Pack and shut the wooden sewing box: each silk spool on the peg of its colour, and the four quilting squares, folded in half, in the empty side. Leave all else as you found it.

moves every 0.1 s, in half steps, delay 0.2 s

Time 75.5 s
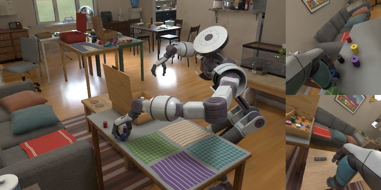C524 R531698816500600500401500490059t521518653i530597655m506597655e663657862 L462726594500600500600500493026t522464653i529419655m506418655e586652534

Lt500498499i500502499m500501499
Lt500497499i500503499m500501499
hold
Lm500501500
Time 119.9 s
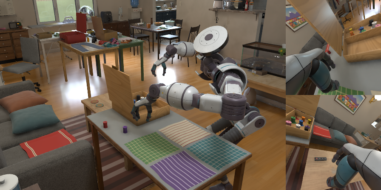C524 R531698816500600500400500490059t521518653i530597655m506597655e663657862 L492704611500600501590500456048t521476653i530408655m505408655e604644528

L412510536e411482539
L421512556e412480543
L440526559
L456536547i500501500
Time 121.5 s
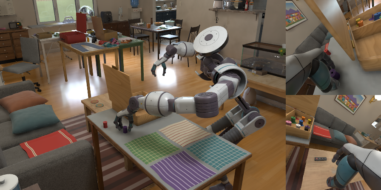C524 R531698816500600500401500490059t521518653i530597655m506597655e663657862 L464726619500600500588500453045t522475653i530409654m505409655e576647539

Lt500497500i500503500m500504500
Lt500494500i500507500m500507500
Lt500491500i500510500m500510500
Lt500490500i500506500m500505500
Lt500497500i500505500m500506500
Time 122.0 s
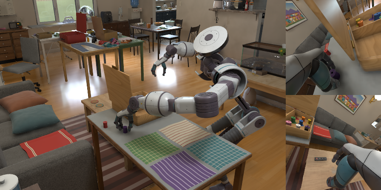C524 R531698816500600500401500490059t521518653i530597655m506597655e663657862 L464726619500600500588500453037t522471653i530414655m505414655e576647539

Lt500497500i500504500
Lt500501500i500501500m500501500
Lt500497499i500502499m500501499
hold
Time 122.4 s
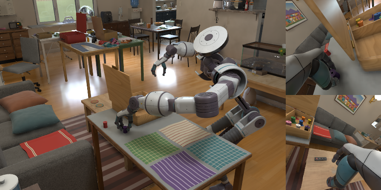C524 R531698816500600500401500490059t521518653i530597655m506597655e663657862 L464726619500600500588500453024t522465653i530421655m505421655e576647539

Lt500496500i500502500
Lt500497500i500502500
hold
Li500503499m500501500
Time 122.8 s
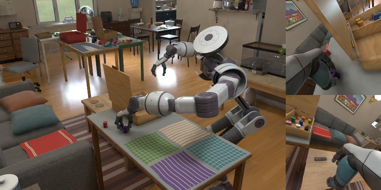C524 R531698816500600500401500490059t521518653i530597655m506597655e663657862 L464726619500600500588500453023t521464653i530420655m505421654e576647539

hold
L500494500
L500484500
L500468500
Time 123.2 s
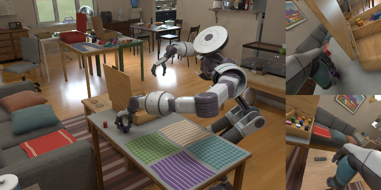C524 R531698816500600500401500490059t521518653i530597655m506597655e663657862 L464726619500600500588500453022t521464653i530421654m506422654e576647539

L500454500
L501440502e506478499
L502434499e506472499
L509430492e516472495
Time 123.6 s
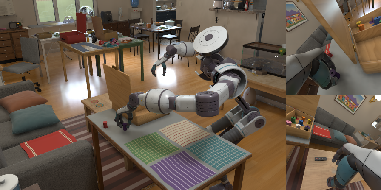C524 R531698816500600500401500490059t521518653i530597655m506597655e663657862 L464717619500600500588500453022t521464653i530421654m506422654e577644539

L519434482
L539450460500498500500
L559470442499496498500
L575478442500494500500
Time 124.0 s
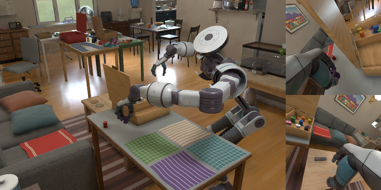C524 R531698816500600500400500490059t521518653i530597655m506597655e663657862 L467705617500600500588500453022t521464653i530421654m506422654e580640538

L585484459e588506464
L588490492499494498500
L589492524501492497500
L586494547501492497500
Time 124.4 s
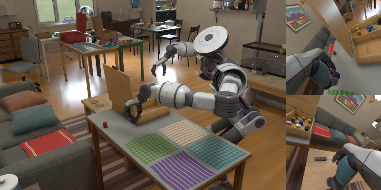C524 R531698816500600500401500490059t521518653i530597655m506597655e663658862 L484701607499600500590501457022t521464653i530421654m506422654e600642529

L584498555499494498500
L578498561500494500500e519494496
L575498567500492500500
L562496577502490499500
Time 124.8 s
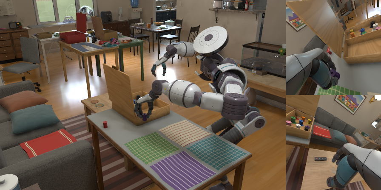C524 R531698816500600500400500490059t521518653i530597655m506597655e663658862 L499700616500600500592500461022t521464653i530421654m506422654e606643527

L548500585501488497500
L523500593501482497500
L502500598500476500500e395458546
L483500601500476500500e380454557
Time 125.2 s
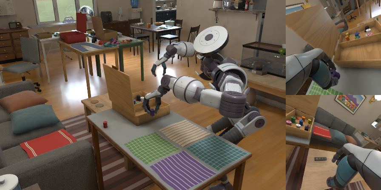C524 R531698816500600500400500490059t521518653i530597655m506597655e663657862 L511699632500600500595500468022t521464653i530421654m506422654e604641528

L472498598500476500500e375452572
L466500597502476499500e376462580
L465498595501476502500e383464585
L465500595501478502500e390466593
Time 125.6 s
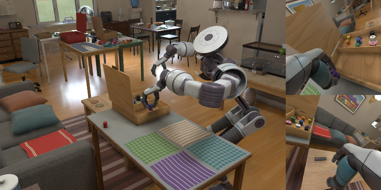C524 R531698816500600500400500490059t521518653i530597655m506597655e663657862 L507699654501600500599499488022t521464653i530421654m506422654e575631543

L466498597501478502500t502497499e396470599
L464498596500476500500e400476606
L463500594500476500500e408480608
L459500592500476500500e417482612
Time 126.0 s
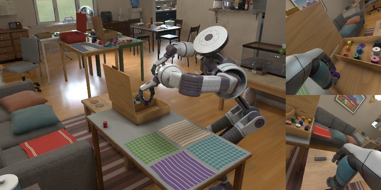C524 R531698816500600500400500490059t521518653i530597655m506597655e663657862 L500699673501600500600499504022t522464653i530421654m506422654e553625563

L455500589501474502500e426484611
L451500587501474502500
L449498586499472503500
L446500585498472501500e445498619
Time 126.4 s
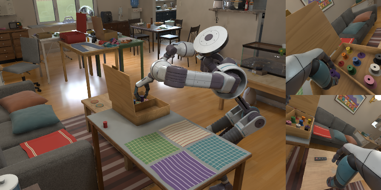C524 R531698816500600500400500490059t521518653i530597655m506597655e663657862 L492699689501600500598499520022t523463653i530421654m506422654e541622580

L445500584501472502500e454496615
L444500582501474502500
L444500582501472502500
L444502582499472503500e469514616
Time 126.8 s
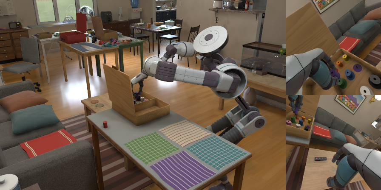C524 R531698816500600500400500490059t521518653i530597655m506597655e663657862 L480699706501600500592499539022t523463653i530421654m506422654e529622603

L446506578499474503500t499497500e477510614
L460524558501480502500
L475540536501488502500
L488548512
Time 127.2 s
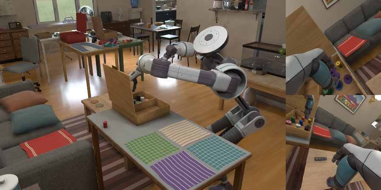C524 R531698816500600500400500490059t521518653i530597655m506597655e663657862 L469700722501600500583500556022t522464653i530421654m506422654e523624626

L497544502
L499532498
L500522500
Le498498501
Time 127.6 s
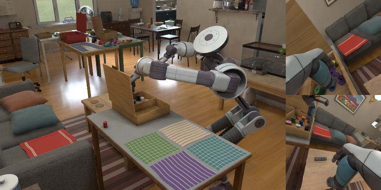C524 R531698816500600500401500490059t521518653i530597655m506597655e663657862 L467710725500600500581500558022t521463653i530421654m506422654e520631633

hold
hold
hold
hold
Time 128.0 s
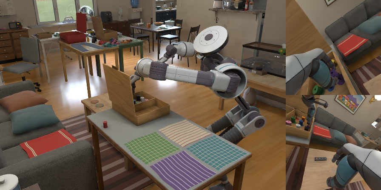C524 R531698816500600500400500490059t521518653i530597655m506597655e663657862 L467711725500600500581500558022t521463653i530421654m506422654e520631633

L500502500
L500502500499500498500
L502506499t502497499m500501500
L500508500498500497500
L500510500
L500510500
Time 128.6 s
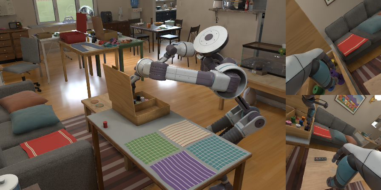C524 R531698816500600500400500490059t521518653i530597655m506597655e663657862 L467711725501600500581500558022t521463653i530421654m506422654e520631634

L500512500
L500512500
L500514500
L500516500
